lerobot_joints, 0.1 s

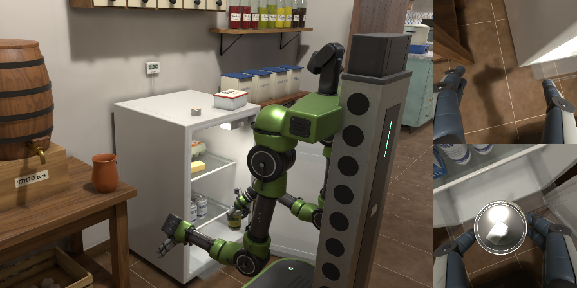R joints 3 -9 109 35 -69 91, 518 -201 337, 42 -13 -90, -30 -95 0, 56, tips 0 -40 145, 12 33 147, -12 32 146. L joints 9 0 97 48 -90 57, 547 181 327, 48 -14 -87, -27 -96 0, 126, tips 0 75 145, 12 -74 147, -12 -74 147. Torso joints 152. Camera -507 1173 1325, 61 -72 -33, -75 -66 4
{"right_j1.pos": 3.2, "right_j2.pos": -8.9, "right_j3.pos": 108.7, "right_j4.pos": 35.2, "right_j5.pos": -68.8, "right_j6.pos": 91.1, "right_grip.pos": 44, "right_thumb_x.pos": 0.0, "right_thumb_y.pos": -40.3, "right_thumb_z.pos": 144.7, "right_index_x.pos": 11.5, "right_index_y.pos": 33.1, "right_index_z.pos": 146.5, "right_middle_x.pos": -11.5, "right_middle_y.pos": 32.2, "right_middle_z.pos": 146.3, "left_j1.pos": 8.8, "left_j2.pos": 0.1, "left_j3.pos": 96.5, "left_j4.pos": 48.0, "left_j5.pos": -89.8, "left_j6.pos": 56.9, "left_grip.pos": 100, "left_thumb_x.pos": 0.0, "left_thumb_y.pos": 75.2, "left_thumb_z.pos": 145.4, "left_index_x.pos": 11.5, "left_index_y.pos": -74.1, "left_index_z.pos": 146.5, "left_middle_x.pos": -11.5, "left_middle_y.pos": -74.1, "left_middle_z.pos": 146.5, "t1.pos": 151.9}

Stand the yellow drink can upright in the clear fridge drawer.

{"right_j1.pos": 2.7, "right_j2.pos": -0.3, "right_j3.pos": 97.7, "right_j4.pos": 35.6, "right_j5.pos": -66.5, "right_j6.pos": 90.0, "right_grip.pos": 33, "right_thumb_x.pos": 0.0, "right_thumb_y.pos": -5.2, "right_thumb_z.pos": 134.0, "right_index_x.pos": 11.5, "right_index_y.pos": 4.0, "right_index_z.pos": 137.6, "right_middle_x.pos": -11.5, "right_middle_y.pos": 2.2, "right_middle_z.pos": 136.3, "left_j1.pos": 8.8, "left_j2.pos": 0.1, "left_j3.pos": 96.5, "left_j4.pos": 48.0, "left_j5.pos": -89.7, "left_j6.pos": 56.9, "left_grip.pos": 100, "left_thumb_x.pos": 0.0, "left_thumb_y.pos": 75.2, "left_thumb_z.pos": 145.4, "left_index_x.pos": 11.5, "left_index_y.pos": -74.1, "left_index_z.pos": 146.5, "left_middle_x.pos": -11.5, "left_middle_y.pos": -74.1, "left_middle_z.pos": 146.5, "t1.pos": 152.0}
